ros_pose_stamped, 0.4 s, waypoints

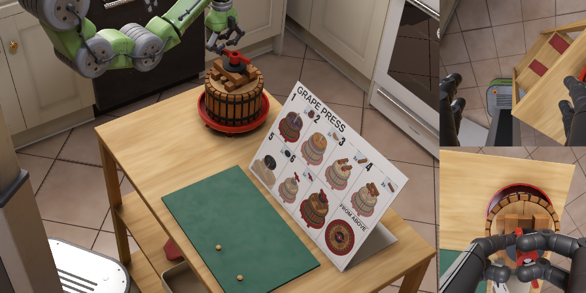R 547 -388 241, 0 0 -100, 88 -47 0, 0, tips 0 -1 147, 18 12 108, -18 11 108, -18 -11 108. L 620 -54 282, 0 0 -100, 0 -100 0, 126, tips 18 74 147, 18 -74 147, -18 -74 147, -18 74 147. Base. Camera -827 -943 1328, 66 27 -71, 38 -92 1
right_pose: {position: {x: 0.5466, y: -0.3876, z: 0.2413}, orientation: {x: 0.857, y: 0.516, z: -0.002, w: 0.000}}
right_gripper: {position: 0.0000}
right_thumb: {thumb_x: -0.0002, thumb_y: -0.0014, thumb_z: 0.1471}
right_index: {index_x: 0.0184, index_y: 0.0115, index_z: 0.1080}
right_middle: {middle_x: -0.0184, middle_y: 0.0114, middle_z: 0.1083}
right_ring: {ring_x: -0.0184, ring_y: -0.0110, ring_z: 0.1082}
left_pose: {position: {x: 0.6203, y: -0.0543, z: 0.2820}, orientation: {x: -1.000, y: 0.000, z: 0.001, w: 0.001}}
left_gripper: {position: 0.1261}
left_thumb: {thumb_x: 0.0184, thumb_y: 0.0740, thumb_z: 0.1466}
left_index: {index_x: 0.0184, index_y: -0.0741, index_z: 0.1465}
left_middle: {middle_x: -0.0184, middle_y: -0.0741, middle_z: 0.1465}
left_ring: {ring_x: -0.0184, ring_y: 0.0741, ring_z: 0.1465}
base: {forward: 0.0000, left: 0.0000, turn_left: 0.000}

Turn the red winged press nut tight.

right_pose: {position: {x: 0.5518, y: -0.3878, z: 0.2418}, orientation: {x: 0.856, y: 0.516, z: 0.001, w: 0.000}}
right_thumb: {thumb_x: 0.0003, thumb_y: -0.0003, thumb_z: 0.1468}
right_index: {index_x: 0.0184, index_y: 0.0114, index_z: 0.1079}
right_middle: {middle_x: -0.0184, middle_y: 0.0114, middle_z: 0.1086}
right_ring: {ring_x: -0.0184, ring_y: -0.0110, ring_z: 0.1081}
left_pose: {position: {x: 0.6193, y: -0.0548, z: 0.2826}, orientation: {x: -1.000, y: 0.000, z: 0.001, w: 0.001}}
base: {forward: 0.0001, left: -0.0001, turn_left: 0.000}
